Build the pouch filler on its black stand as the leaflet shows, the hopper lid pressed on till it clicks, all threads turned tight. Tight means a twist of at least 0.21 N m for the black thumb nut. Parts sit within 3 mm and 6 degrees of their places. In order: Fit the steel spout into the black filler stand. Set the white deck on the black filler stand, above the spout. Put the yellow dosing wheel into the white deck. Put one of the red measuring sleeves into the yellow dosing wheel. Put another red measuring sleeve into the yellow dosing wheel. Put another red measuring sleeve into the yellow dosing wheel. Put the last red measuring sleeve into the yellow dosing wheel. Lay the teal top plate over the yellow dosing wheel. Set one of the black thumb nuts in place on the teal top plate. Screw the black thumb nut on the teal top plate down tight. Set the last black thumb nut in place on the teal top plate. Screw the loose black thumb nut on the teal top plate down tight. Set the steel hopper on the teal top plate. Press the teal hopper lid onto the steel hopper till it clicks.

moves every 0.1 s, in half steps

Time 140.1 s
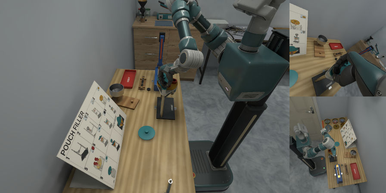C540 R526615413497600509446491584020t514528624i523563625m507563625r490543556l478541551e540531459

hold
R503500497
R503500497501500498500
R501504498
R501508498
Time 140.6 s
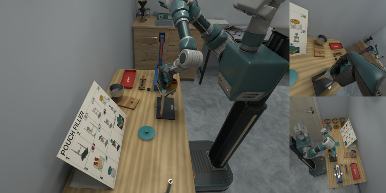C540 R526615413498600509446491584020t514528624i523563625m507563625r490543556l478541551e540531459

R501500498
R504498499
hold
Rt502514496m499493498
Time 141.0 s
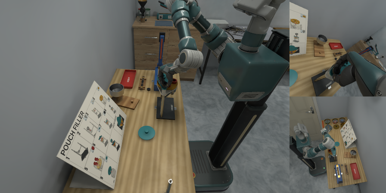C540 R526614413498600509446491584020t514528624i523563625m507563625r490543556l478541551e540531459

hold
R501500498
hold
R501504498
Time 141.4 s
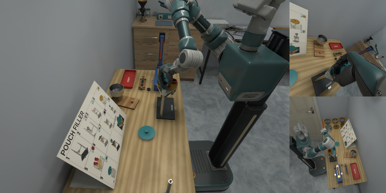C540 R526614413498600509446491584020t515528624i523563625m506563625r490543556l478541551e540531459

R501506498
R501510498498500500500
R501514498
R503498497500500500500
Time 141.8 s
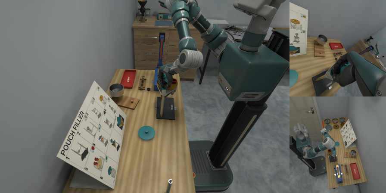C540 R526615413498600508446492584020t515528624i523563625m506563625r490543556l478541551e540531459

hold
hold
hold
R502500500
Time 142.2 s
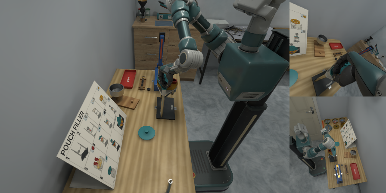C540 R526615413498600509446492584020t515528624i523563625m506563625r490543556l478541551e540531459

hold
hold
R501498498498500499500
hold
R502502500
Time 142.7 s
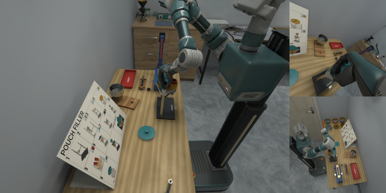C540 R526615413499600508446493584020t515528624i523563625m506563625r490543556l478541551e540531460

R502508500
R501510498
R501508498
hold
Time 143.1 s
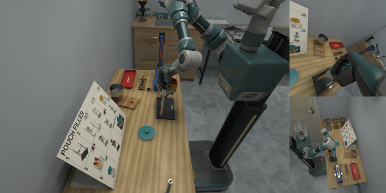C540 R526616413499600508446493584019t515529624i523563625m506563625r490543556l478541551e539532460

R501498498
hold
hold
hold
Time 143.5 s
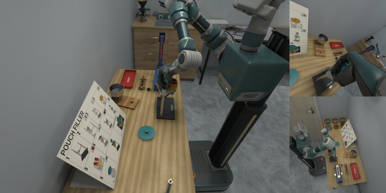C540 R526616413499600508446493584018t515529623i523563625m506562625r490543556l478541551e539532460

hold
hold
R504496499t500507499i499494499m501498500
R504492499t500506499i500495499
R504488499
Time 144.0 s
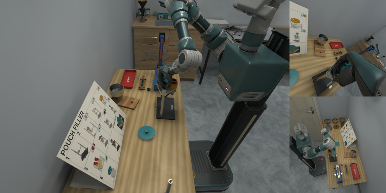C540 R526615413499600508446493584020t515528624i524563626m506563626r490543556l478541551e540532460

R501486498t500506499
R501488498i499496499r500500501l500500501
R502488500500498500500t501506499m500498499
R502490501500492500500t502506499r500499501l501500501
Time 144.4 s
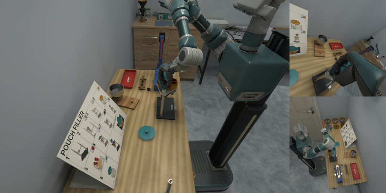C540 R526613413499600507446493584019t514528624i524563626m507562626r490543557l478541552e541531461

R503494505498486500500
R504498507498482499500
R502498510498482499500
R502498510496480499500
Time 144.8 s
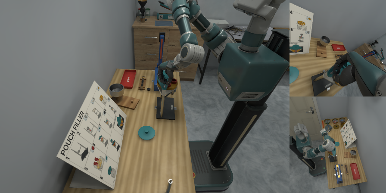C540 R526612415499600506437495577019t514528624i524563626m507562626r490542557l479541552e542531466

R504500509496480499500
R504500509496480499500
R502500510498480499500
R502500510498482499500
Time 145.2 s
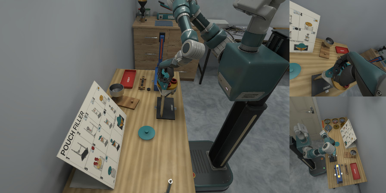C540 R526612417499600503427498568019t514528624i524563626m507562626r490542557l479541552e543532474

R504500507498482499500
R503502505498486500500
R503506503498490500500
R502510501
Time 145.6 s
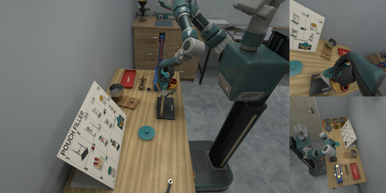C540 R527613419499600501419499559019t514528624i524563626m507562626r490542557l479541552e544534479

R502512500t502505499r500500501l500499501
R501510498
R501510498
R502510500
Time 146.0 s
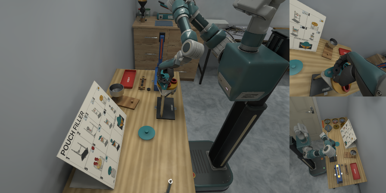C540 R526615419500600500419499559019t515528624i524563626m507562626r490542558l478540553e543535479

R504510499
R503508497
hold
hold
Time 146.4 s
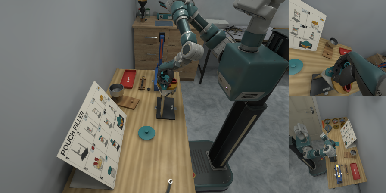C540 R527617419500600500419500559019t515528624i524563626m507562625r490542558l478540553e542536479

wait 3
R502498500
hold
R502500500
hold
R501500498
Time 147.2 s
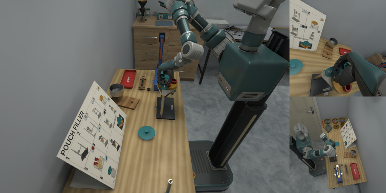C540 R526617419500600500419499559019t515528624i524563626m507562625r490542558l478540553e543536479

hold
Rt501503499i499498499m500499499
Rt499500500i500499500m500499500
Rt500499500i500501500m500501500
Rt500498500i500502500m500502500
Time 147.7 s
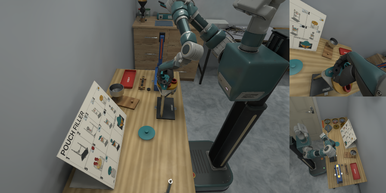C540 R526617419500600500419500559021t515527624i524564626m507562625r490542558l478540553e543536479

Rt500498500i500503500m500503500
Rt500497500i500503500m500504500
Rt500494500i500507500m500509500r500500502l500500502
Rt500496500l500499504
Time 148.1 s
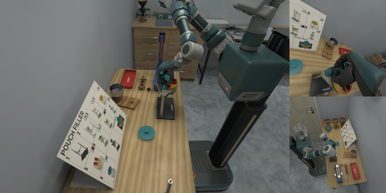C540 R526617419500600500419500559029t515523624i524568626m507567625r490542559l478540553e543536479

Rt500498500
Rr500500502l501499504
hold
Rr500500502
Rr500500502l500500501
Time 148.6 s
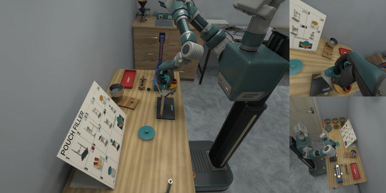C540 R526617419500600500419499559036t515521624i524572626m507573625r490542563l479539559e543536479

Rr500500502
R501498498
Rr500499501
Rr500499501
hold
Rr500499501
R504500501
R505500503500498500500
R505498505r500500501
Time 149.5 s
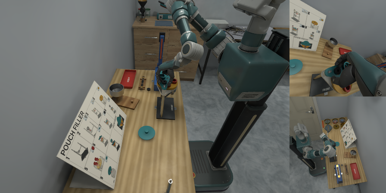C540 R527617420500600500419500558036t515521624i524572626m507573625r490540565l478539559e543536480

R505498505
R505500503500500498500
hold
hold
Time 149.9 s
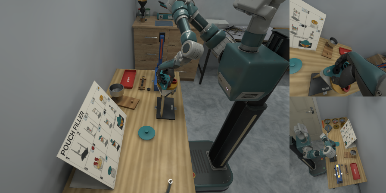C540 R527617421501600500418501558036t515521624i524572626m507573625r490540566l478539559e543536481

hold
Rt500505500i500494500m500495500
hold
Rt500505500i500494500m500495500
Rt500504500i500494500m500495500
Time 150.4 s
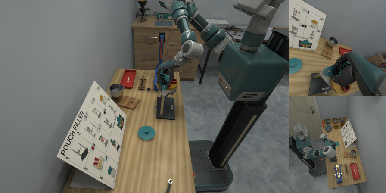C540 R527617421501600500418501558026t515526624i524566626m507568625r490540566l478539559e543536481

Rt500504500i500494500m500495500
Rt500501500i500494500m500495500
Rt500503499i500498499m499499499
Rt501509497i499497498m499497498r500500498l501500499
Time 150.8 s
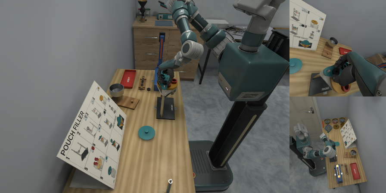C540 R527617421501600500418501558022t515526625i524562626m507564626r490540566l478539559e543536481

Rt501515496i499495498m499495498r500500497l501500497
Rt501515496i499494498m500494497
Rt501513497i499493498m500493498r500500497l501500497
Rm500493497r500500497
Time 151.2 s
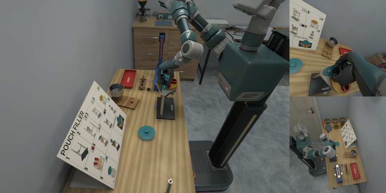C540 R527617421501600500418501558019t515529624i524562625m506565625r490540563l479539556e543536481

Rl501501498
Rr500500497l500500498
hold
R501496498r500501497l500500498e506494500
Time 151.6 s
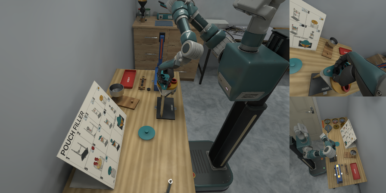C540 R527617421501600500418501558019t515529624i524562625m506564625r490540560l479539554e543536481

R501490498
R501484498
R502482500r499501498l500501499
R503482497
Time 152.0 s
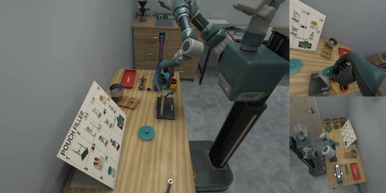C540 R527614421501600500419501558019t515529624i524562625m506564625r490541557l479540552e545534482

R502486491
R500492485t500513497r500501499l500501499
R499498480
R498500476
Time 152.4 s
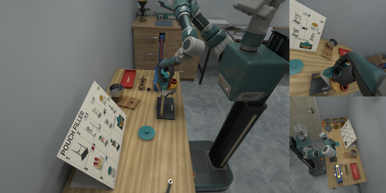C540 R527612419501600500418501558019t515529624i524562625m506564625r490542556l478541551e545533480

R498500474
R500498475
R500498482
R501498489
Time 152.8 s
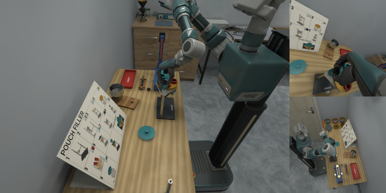C540 R526612414501600500419500558019t515529624i524562625m506564625r490542556l478541551e543533475

R501500496
hold
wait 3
R503504497
R503506497
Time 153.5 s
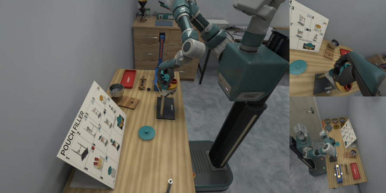C540 R526613414501600500419501558019t515529624i524562625m506564625r490542556l478541551e543533475

R501508498
R502508500
R504510499
R503510497
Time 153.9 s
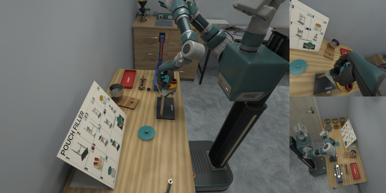C540 R526614414501600500419500558019t515529624i524562625m506564625r490542556l478541551e542534474

R503510497
R501508498
hold
hold
Rt500510497i499495498m500495498r500501500
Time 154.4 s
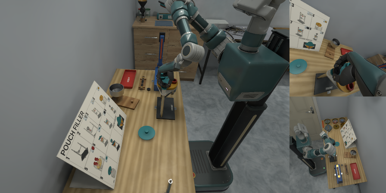C540 R526616414501600500419501558020t515529624i524562625m506565625r490543556l478541551e541535474

Rt500503499i500498499m500498499r500501500
Rt500499500i500501500m500501500r500499500
Rt500499500i500501500m500501500r500499500
Rt500498500i500502500m500502500
Rt500498500i500502500m500502500
Rt500496500i500504500m500503500
Rt500498500i500505500m500502500r500500502l500499501
Rm500501500r500500504l500499503
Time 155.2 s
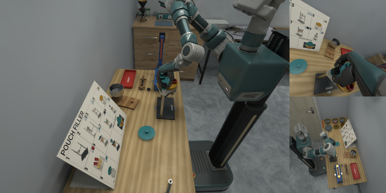C540 R526616414501600500419501558029t514524624i524567625m506569625r490542556l478541551e541535474

Ri499502500r500499503l501497504
Rr500499506l501499505
hold
Rr500499504l500500503
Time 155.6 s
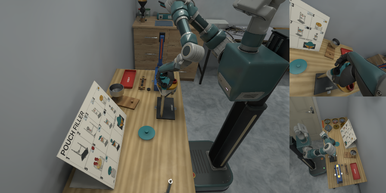C540 R526616414501600500419501558030t514524624i524569625m506569625r490541563l479539556e541535474

Rr500500502
R504500501r500500502l500500502
R509500510500500502500
R511500520
